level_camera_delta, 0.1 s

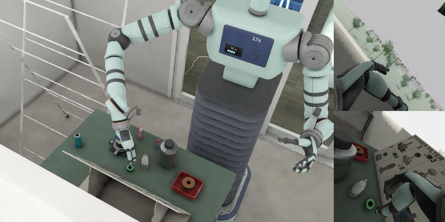R -74 1093 813, 5 100 -5, 29 -7 -95, 58, tips 13 4 105, 20 74 105, 5 74 105. L 396 781 611, -96 -14 -25, -25 1 97, 81, tips 13 10 103, 18 -89 104, 3 -89 105. Base. Camera 1188, 4 72 69, 100 -6 0

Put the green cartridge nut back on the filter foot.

R500515500502482503501t500499500i500499500m500500500 L500500500500500500500 B500500500
